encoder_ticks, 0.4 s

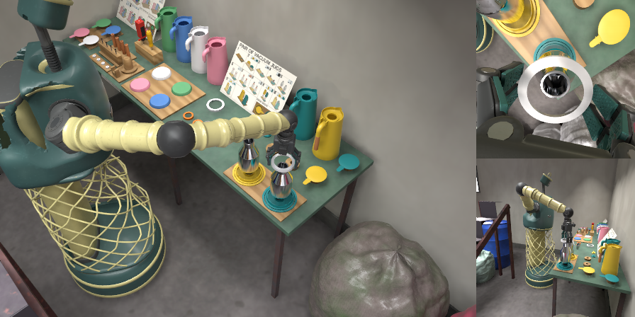R joints 119 37 41 83 -61 -65 -38, 865 -332 259, 1 0 -100, 92 -39 1, 95. Torso joints 698. Base. Camera 471 -1505 1665, 12 65 -75, 98 -19 -1
3404,2474,2517,2988,1352,1305,1616,95,698,0,0,2048

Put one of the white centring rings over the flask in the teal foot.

3372,2472,2511,2986,1339,1336,1621,86,698,0,0,2048
